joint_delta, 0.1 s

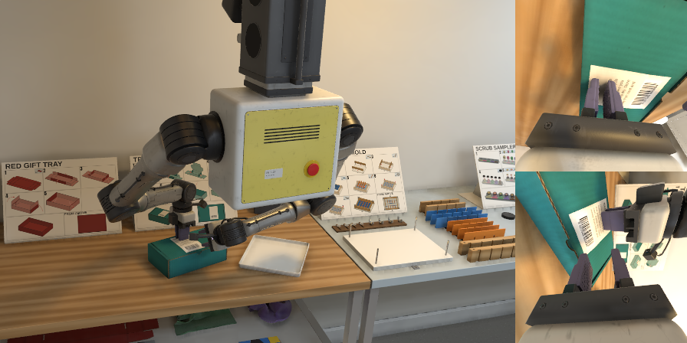R joints 33 17 -100 103 -32 -81 5, 369 38 119, 86 19 -47, 47 9 88, 33. L joints 43 22 -75 83 48 -81 -20, 479 87 84, 0 0 -100, -98 -20 0, 11. Torso joints 747. Base. Camera -1192 662 985, 83 -43 -34, -44 -90 5

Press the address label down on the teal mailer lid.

R524548500545520507497506 L492511497543492485527501 B500500500
